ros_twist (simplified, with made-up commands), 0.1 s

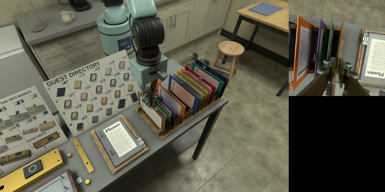R 891 -289 1007, 0 0 -100, 0 -100 0, 10. Base. Camera 1310 -580 1618, -56 36 -74, 57 82 -4

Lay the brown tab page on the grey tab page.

twist: {linear: {x: 0.000, y: 0.000, z: 0.000}, angular: {x: 0.00, y: 0.00, z: 0.00}}
gripper: {position: 0.000}
cmd_vel: {linear: {x: 0.000, y: 0.000}, angular: {z: 0.00}}
